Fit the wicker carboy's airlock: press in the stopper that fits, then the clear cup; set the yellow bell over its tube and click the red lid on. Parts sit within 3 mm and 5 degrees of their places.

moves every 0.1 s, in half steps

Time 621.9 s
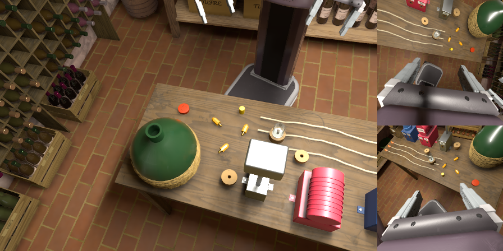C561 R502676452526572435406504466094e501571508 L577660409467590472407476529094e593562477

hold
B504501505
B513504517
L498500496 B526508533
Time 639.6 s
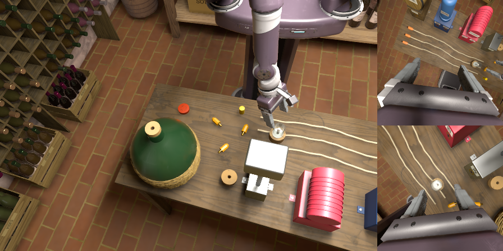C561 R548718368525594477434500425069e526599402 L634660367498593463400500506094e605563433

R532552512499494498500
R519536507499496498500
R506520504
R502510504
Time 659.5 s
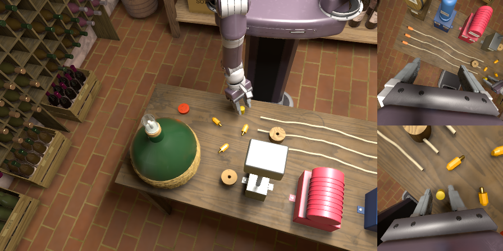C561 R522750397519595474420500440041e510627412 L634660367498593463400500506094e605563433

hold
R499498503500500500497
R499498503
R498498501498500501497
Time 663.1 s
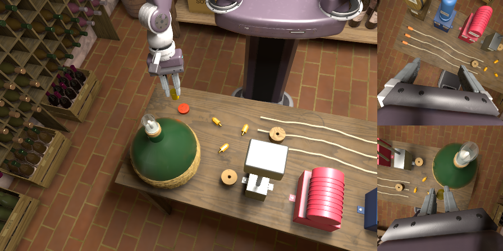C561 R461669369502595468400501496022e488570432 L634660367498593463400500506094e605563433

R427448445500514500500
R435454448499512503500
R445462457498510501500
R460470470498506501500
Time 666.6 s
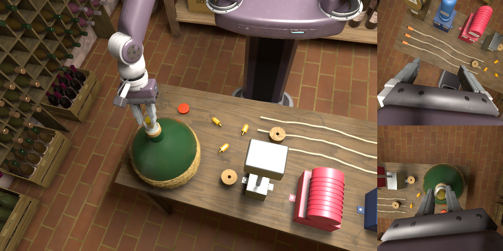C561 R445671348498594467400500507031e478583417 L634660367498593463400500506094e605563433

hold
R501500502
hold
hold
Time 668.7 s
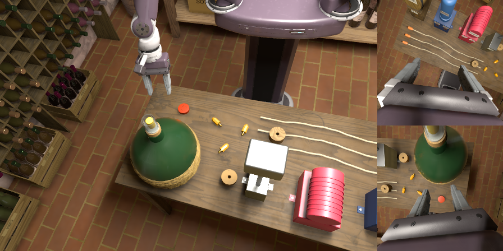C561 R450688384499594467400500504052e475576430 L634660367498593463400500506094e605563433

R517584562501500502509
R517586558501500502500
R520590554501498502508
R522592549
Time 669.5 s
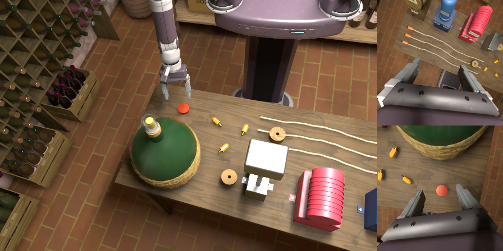C561 R457729405499594467400500503078e468608433 L634660367498593463400500506094e605562433

R514582522
R509560516
R507540510
R504522505
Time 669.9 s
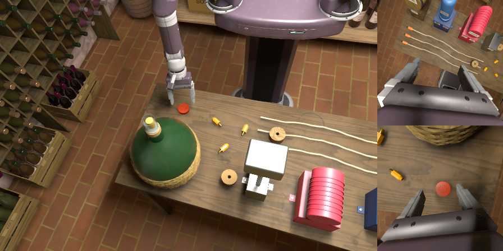C561 R459743408499594467400500503078e468621434 L634660367498593463400500506094e605562433

R503510503
R503504501500498500500
R501500502
hold
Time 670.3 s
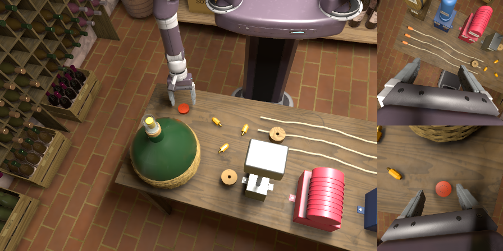C561 R459745408499594467400500503078e468623434 L634660367498593463400500506094e605562433

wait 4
R500500500
hold
hold
R496512495500500500492
R492528493501500502488
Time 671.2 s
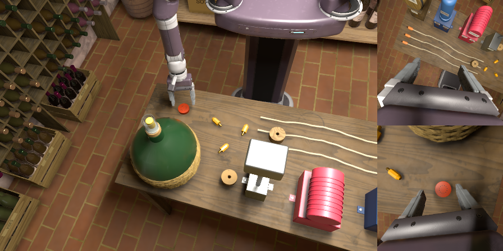C561 R459746407500594467400500503070e467624433 L634660367498593463400500506094e605562433

R491536495
R494536496
R497532499
R501524502
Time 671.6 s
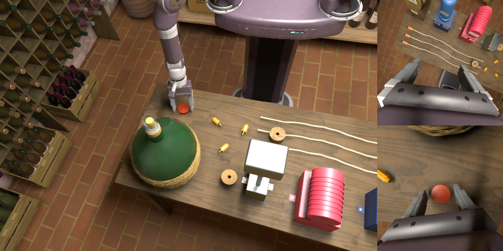C561 R457754406499595468400500502066e466632432 L634660367498593463400500506094e605562433

R501512502
hold
R501500502
R501500502500502500472
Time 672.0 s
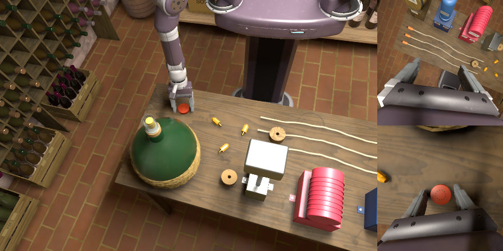C561 R457756406499595467400500503066e466634432 L634660367498593463400500506094e605562433

hold
R500498500
hold
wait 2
R500482500
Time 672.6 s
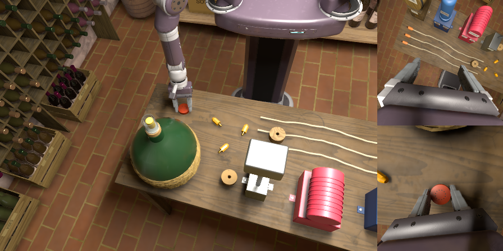C561 R457756406499595468400500503049e466634432 L634660367498593463400500506094e605562433

R498462501
R499438498500498500500
R498420495
R496406491499498498500
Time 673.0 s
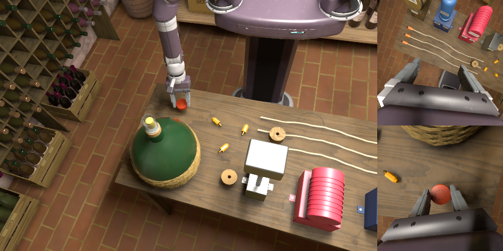C561 R457743406498595467400499503049e468622433 L634660367498593463400500506094e605562433

R496398486
R495396478
R492398473499498498500
R490400467499496498500
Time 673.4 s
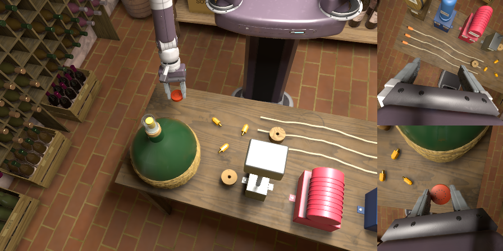C561 R456720402499594467400499502049e470600432 L634660367498593463400500506094e605562433

R490402463
R488404455502496499500
R487408447
R484414441499498498500
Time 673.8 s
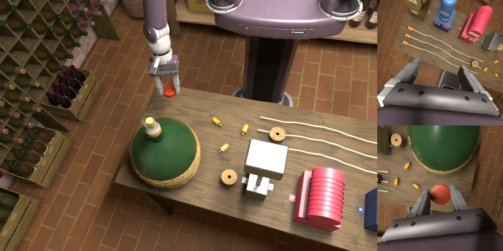C561 R453699392500595468400499500049e472582429 L634660367498593463400500506094e605562433

R484416435
R483420433499498498500
R480422432
R479422430
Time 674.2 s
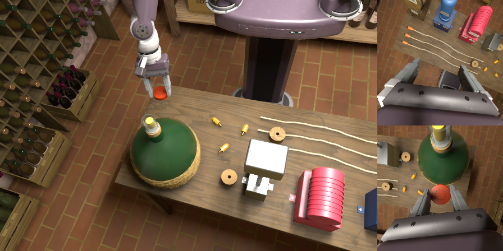C561 R450682378501595467400500498049e478575430 L634660367498593463400500506094e605562433

R479424430
R483436438
R485446448
R490460463
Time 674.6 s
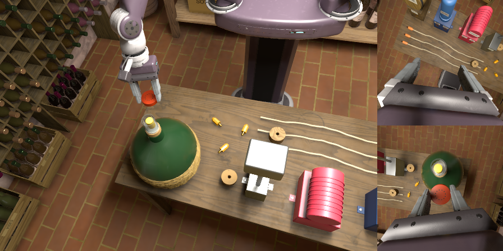C561 R445667364501595468400500499049e479575428 L634660367498593463400500506094e605562433

R495476480
R498486490
R498494496
R500498500
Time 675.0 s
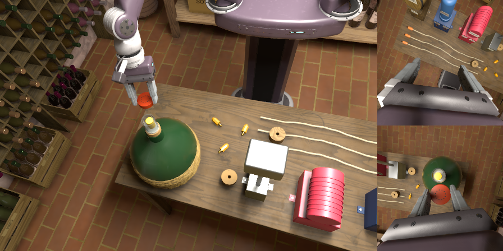C561 R445664361501594467400500499049e479576427 L634660367498593463400500506094e605562433

hold
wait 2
R501498502500498500500
hold
hold
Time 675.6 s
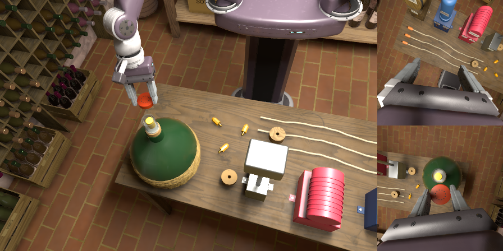C561 R445664360501595467400500498049e479576427 L634660367498593463400500506094e605562433

R502498486
R503500468
R502504455
R503508453
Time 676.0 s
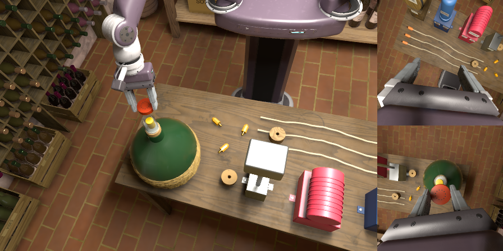C561 R445664354501595468400500498049e478579422 L634660367498593463400500506094e605562433

R502516466
R502522484
R501520497
R501520502
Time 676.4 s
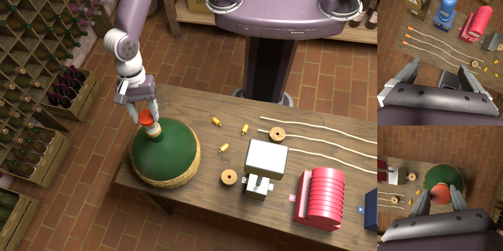C561 R445669349501595467400500498049e477582418 L634660367498593463400500506094e605562433

R501520502
R501520502
hold
R502506504
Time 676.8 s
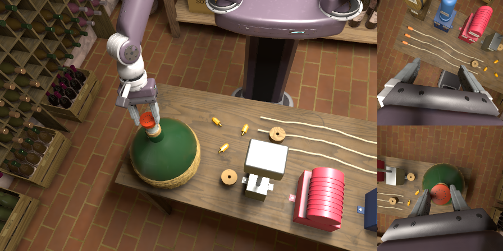C561 R445672349500594467400500498049e477584417 L634660367498593463400500506094e605562433

hold
hold
R502514504
R502524504
R502532504502500499500
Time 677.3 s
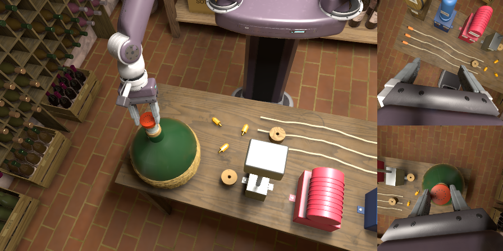C561 R445672349500594466400499498049e476584417 L635660367498593462400500506094e605562433

R502538504504500498500
R502540504505500498500
hold
hold
R502526504
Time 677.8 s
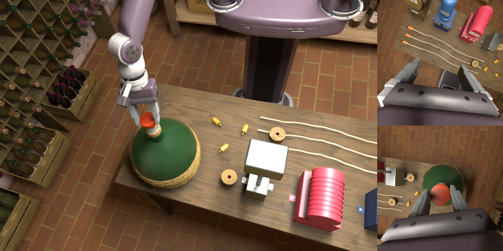C561 R445672349500594466400499498049e476584417 L635660367497593462400500506094e605562433

R502516504
R502504504504500498500
R502496504
R502494504
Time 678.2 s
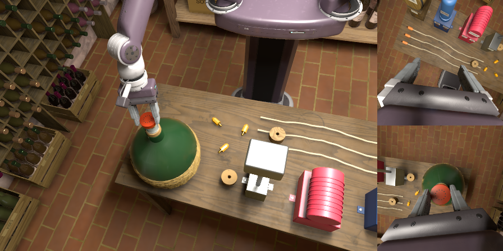C561 R445672349500594467400500498049e477584417 L634660367498593463400500506094e605563433

hold
hold
R502494504499500498517
hold
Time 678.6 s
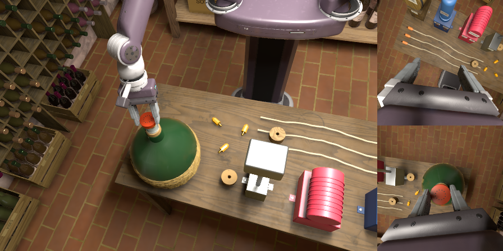C561 R445672349500594467400500498058e477583417 L634659367498593463400500506094e605562433

hold
hold
R500492500
R500476500
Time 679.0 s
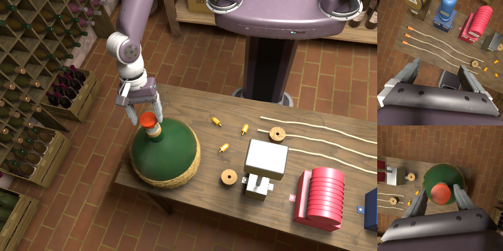C561 R445671349501594467400500498066e477583417 L634660367498593463400500506094e605562433

R507460510
R515448528
R527452549500500500508
R539470572
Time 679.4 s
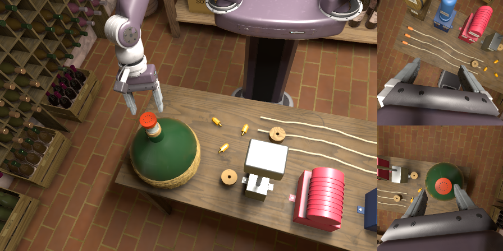C561 R448662354501594466400500499074e481576424 L634660367498593463400500506094e605562433

R546482587502500499508
R549488590
R544490583502498499508
R537492571
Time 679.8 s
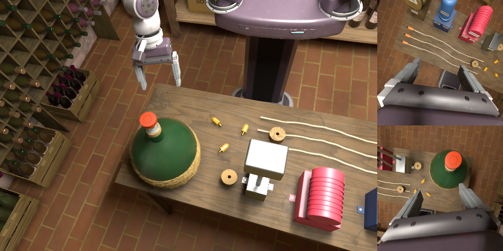C561 R458659372501594466400500498090e490567438 L634660367498593463400500506094e605562433

R529492555502500499504
R519496537
R512498521
R505498511
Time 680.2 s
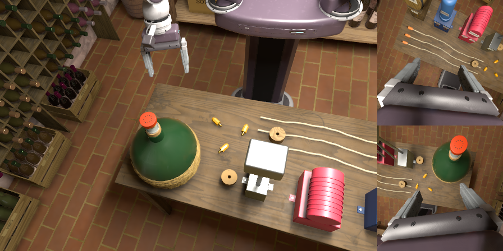C561 R463658381501594467400500498094e494564445 L634660367498593463400500506094e605562433

R502500505
hold
hold
hold
